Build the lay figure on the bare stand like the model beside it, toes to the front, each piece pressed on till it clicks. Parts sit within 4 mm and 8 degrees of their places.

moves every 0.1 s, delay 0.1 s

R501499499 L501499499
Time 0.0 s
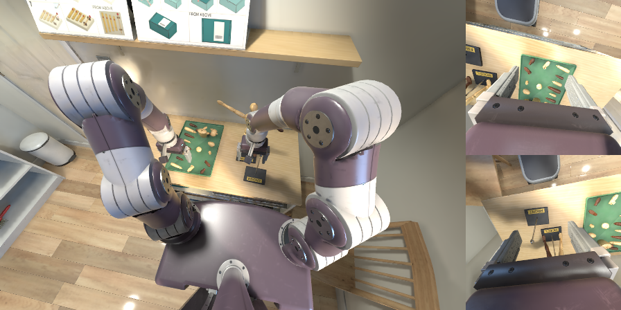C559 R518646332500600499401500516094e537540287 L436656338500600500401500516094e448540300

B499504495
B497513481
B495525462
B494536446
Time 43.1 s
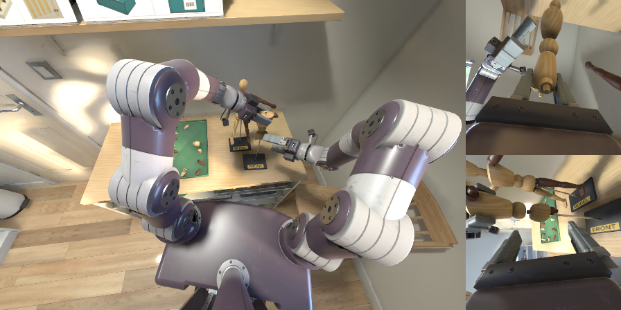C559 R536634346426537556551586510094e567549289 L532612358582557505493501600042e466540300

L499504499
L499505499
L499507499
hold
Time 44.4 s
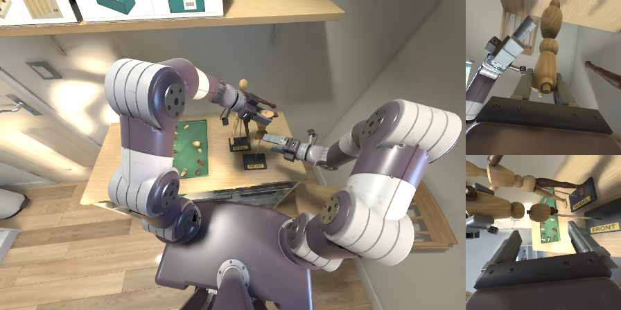C559 R536634346426537556551585510094e567549289 L532611358582557505493501600042e466539300

hold
L499499499
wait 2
L502501498
L504503498
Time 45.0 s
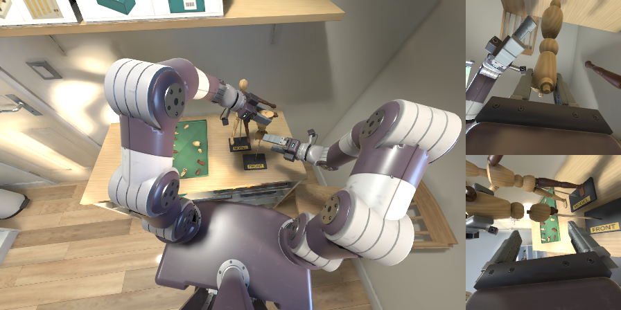C559 R536634346426537556551586510094e567549289 L532611358582557505493501600042e466539300

L503503498
L500503499
L499503499
L499504499
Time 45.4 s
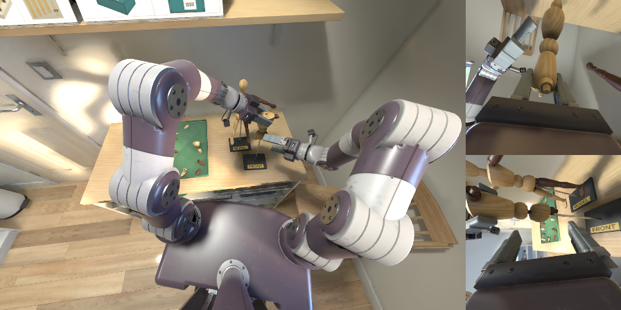C559 R536635346426537556551586510094e567549289 L533613358582557505493501600042e467540300

L499504499
L499504499
L499502499
hold
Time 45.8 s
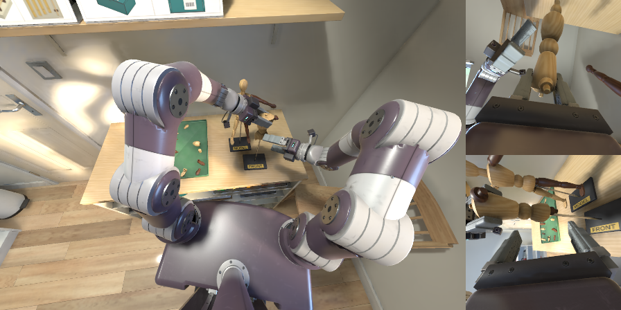C559 R536635346426537556551586510094e567550289 L533615358582557505493502600042e467541301

hold
L500504499
L500508499
L500511499500500501500
L500513499
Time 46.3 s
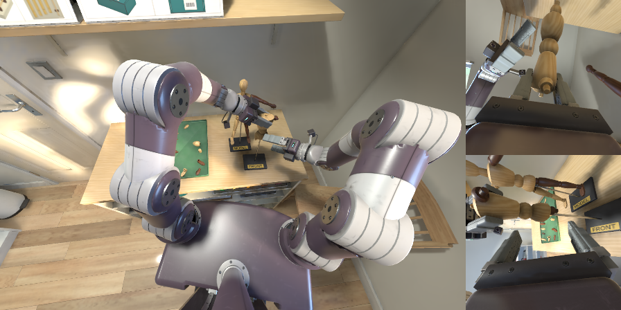C559 R536634346426537556551585510094e567550290 L533615358583556505493501600042e467541302

hold
L500512499499500502500
L500508499
L500504499
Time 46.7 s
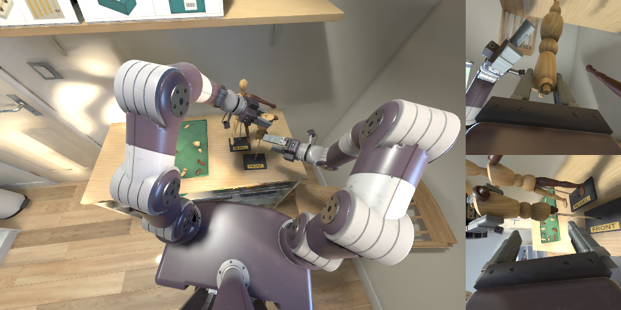C559 R536635346426537556551585510094e567550290 L533615358583556505493501600042e467541303

hold
L499503498499500501500
hold
hold
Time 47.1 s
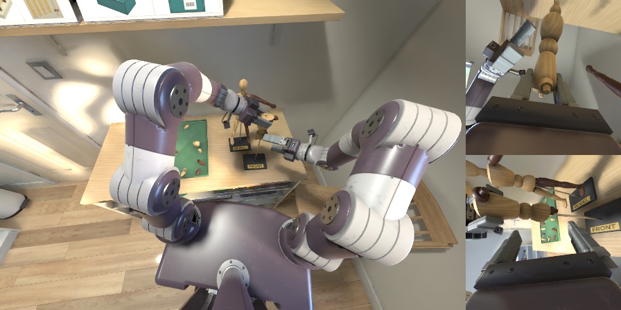C559 R536634346426537556551585510094e567550289 L533615358582556505493501600042e467541302

L499500498
L499497498
L499496498
hold
hold
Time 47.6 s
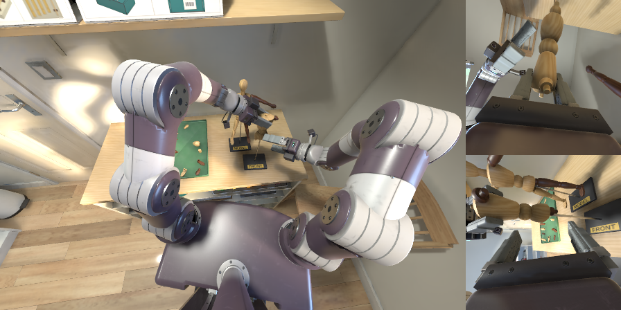C559 R536635346426537556551586510094e567549289 L533615357582557505493501600042e467541301

L499496498500500499510
L499496498500500499509
L498497498499500500500
hold
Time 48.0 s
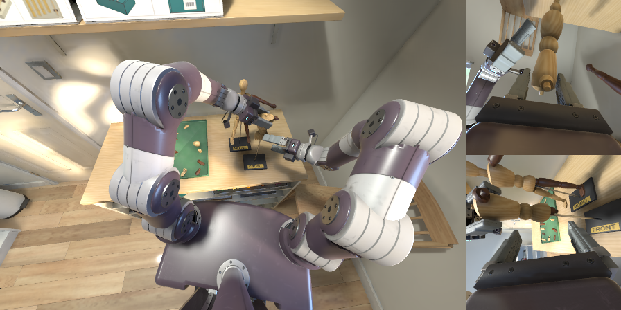C559 R536634346426537556551585510094e567549289 L533614357582557505493501600051e467540300

R502500499502501498500 L495498500
R505500498505504496500 L487492499
R508500495507506493500 L479488497
R509499493507506491500 L474489496501499500500
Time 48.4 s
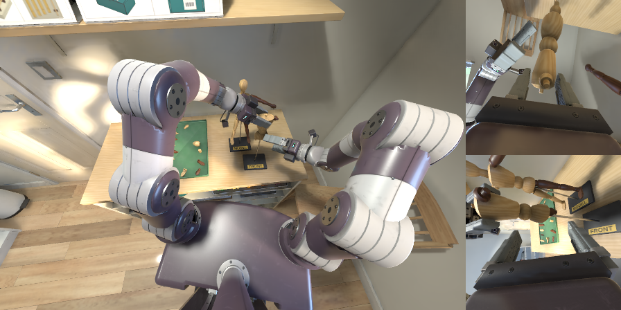C559 R537635345428537559553584512094e567549288 L531613357582557504493502600051e466540300

R509499494507506491500 L469498498502498502500
R507499496506505493500 L465510500504497503500
R504500498504503496500 L460524505509496506500
R502500499 L457534513515495510500
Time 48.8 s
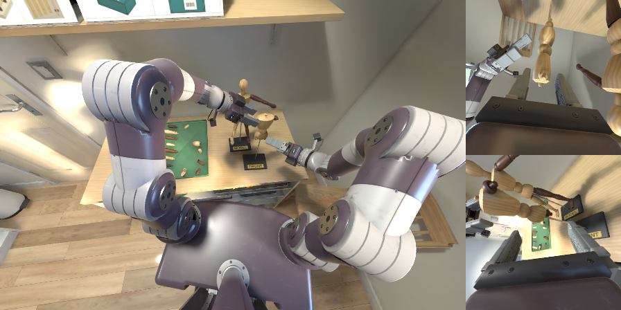C559 R541635344438539568564576515094e566548283 L519612357581558508491499600051e461538297

L457539522521495514500
L458541530525496517500
L461539534524496520500
L463535536522496522500
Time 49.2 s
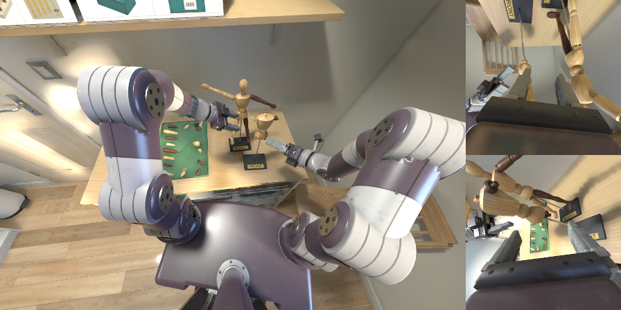C559 R541635344439539569565575515094e566548283 L504625364572564527487474596051e458540298

L466529535520496521500
L470522530516497519500
L475516523512497516500
L481511518509498513500
